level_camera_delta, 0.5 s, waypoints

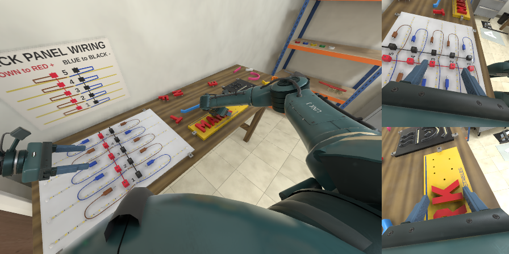R 191 467 591, 58 62 53, 67 1 -75, 77. L -372 385 231, 64 60 47, 59 0 -80, 77. Base. Head -20 46. Camera 505, 0 72 70, 100 0 0

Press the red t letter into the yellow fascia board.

R501490499500500500500 L500500500 B500500500
